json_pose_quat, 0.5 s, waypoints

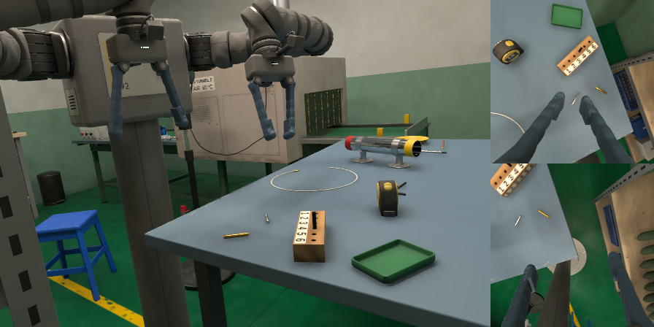R 399 -115 235, 0 0 -100, 11 -99 0, 124. L 505 118 190, 27 -17 -95, -27 -96 9, 28. Camera 1023 -377 283, -78 59 -21, 62 78 -10
{"right": {"position": [0.399, -0.115, 0.235], "rotation": [0.000, -0.999, -0.053, 0.000], "gripper": 0.124}, "left": {"position": [0.505, 0.118, 0.190], "rotation": [0.067, 0.978, -0.129, 0.147], "gripper": 0.028}}

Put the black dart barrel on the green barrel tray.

{"left": {"position": [0.604, 0.081, 0.108], "rotation": [0.084, 0.916, -0.265, 0.288]}}
